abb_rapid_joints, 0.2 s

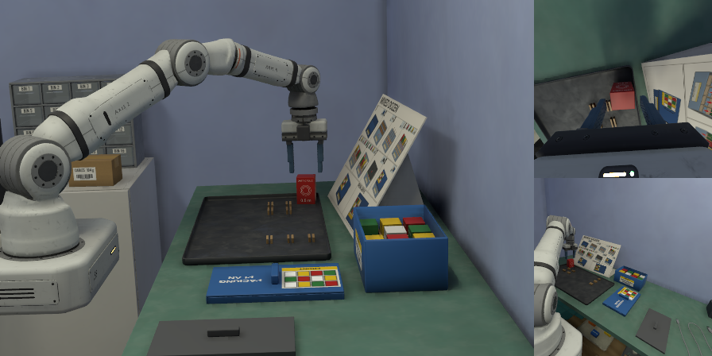R joints -45 60 47 0 73 -40, 580 515 94, 0 0 -100, 100 -8 0, 60. Torso joints 472. Base. Camera 572 -1500 520, -4 98 -22, 100 4 -4
MoveAbsJ [-44.8,60.1,46.8,0.0,72.8,-40.5], vmax, fine, tool0;
g_MoveTo 60.3;
Set_torso [472.4];
Set_base [0.0,0.0,0.0];

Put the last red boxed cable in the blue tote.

MoveAbsJ [-44.7,60.5,48.1,-0.1,71.1,-39.6], vmax, fine, tool0;
g_MoveTo 20.3;
Set_base [0.1,0.1,0.0];
